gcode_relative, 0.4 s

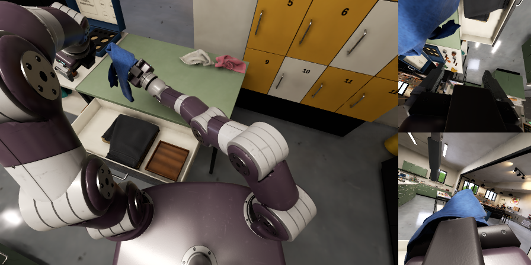R 586 294 534, 54 76 37, 59 -65 47, 7. L 485 386 576, 39 48 -79, -86 48 -13, 92. Base. Head 0 60. Camera 8 2 969, 50 0 -87, 0 -100 0

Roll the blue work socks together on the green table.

T1 G91 G1 X0.4 Y-0.1 Z-0.2 A0.0 B0.0 C0.0 S7.7
T2 G91 G1 X41.1 Y-45.1 Z19.8 A6.8 B0.0 C-2.0 S91.8
